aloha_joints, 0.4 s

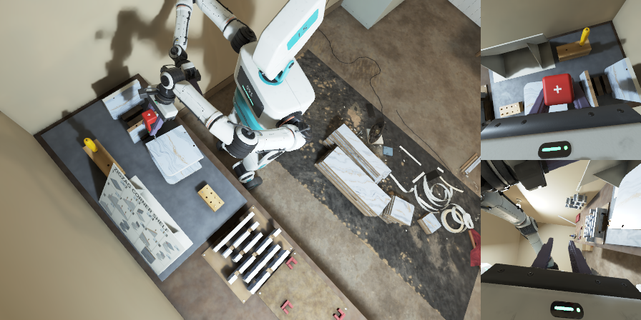R joints 115 69 -124 131 23 31 -27, 337 -23 365, 2 100 0, -1 0 -100, 40. L joints 118 0 -98 73 -87 87 -98, 551 -36 321, 44 7 -89, 18 -98 1, 42. Torso joints 389. Base. Camera 603 461 1317, -30 -22 -93, -88 44 18
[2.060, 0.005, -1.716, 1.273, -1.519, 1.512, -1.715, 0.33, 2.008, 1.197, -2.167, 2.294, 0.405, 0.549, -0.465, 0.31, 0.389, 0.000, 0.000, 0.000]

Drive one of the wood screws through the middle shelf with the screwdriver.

[2.034, 0.003, -1.733, 1.278, -1.526, 1.493, -1.719, 0.25, 2.008, 1.192, -2.166, 2.285, 0.407, 0.554, -0.461, 0.31, 0.388, 0.000, 0.000, 0.000]
